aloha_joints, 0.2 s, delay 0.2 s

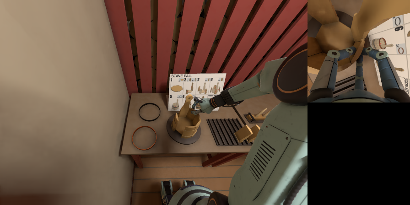R joints 22 20 116 52 39 -21, 461 -72 137, 31 37 -88, 73 -68 -3, 9, tips 0 -16 147, 9 7 144, -8 7 145. Torso joints 273. Base. Camera 51 209 700, 65 -1 -76, -2 -100 0
[0.390, 0.349, 2.029, 0.910, 0.686, -0.369, 0.06, 0.000, -0.016, 0.147, 0.009, 0.007, 0.144, -0.008, 0.007, 0.145, 0.273, 0.000, 0.000, 0.000]

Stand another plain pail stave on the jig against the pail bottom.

[0.389, 0.348, 2.035, 0.916, 0.683, -0.376, 0.00, 0.000, -0.002, 0.140, 0.010, -0.002, 0.142, -0.008, -0.002, 0.143, 0.273, 0.000, 0.000, 0.000]
